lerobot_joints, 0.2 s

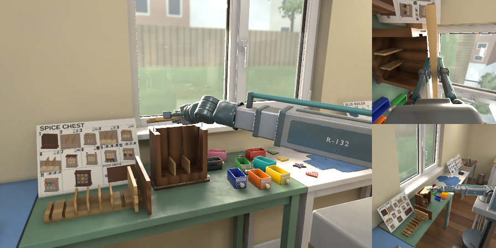R joints -37 95 42 42 -50 -34 -36, 694 372 1114, 94 18 -28, 28 3 96, 11. Torso joints 640. Base. Camera -250 652 1318, 92 -31 -23, -32 -95 0
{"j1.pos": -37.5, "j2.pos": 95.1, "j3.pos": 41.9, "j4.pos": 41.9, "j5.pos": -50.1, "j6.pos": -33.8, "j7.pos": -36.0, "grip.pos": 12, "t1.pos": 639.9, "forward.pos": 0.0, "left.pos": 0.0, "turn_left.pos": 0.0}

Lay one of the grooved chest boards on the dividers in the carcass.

{"j1.pos": -35.9, "j2.pos": 89.0, "j3.pos": 49.0, "j4.pos": 49.0, "j5.pos": -76.7, "j6.pos": -33.7, "j7.pos": -9.7, "grip.pos": 0, "t1.pos": 639.9, "forward.pos": 0.0, "left.pos": 0.0, "turn_left.pos": 0.0}
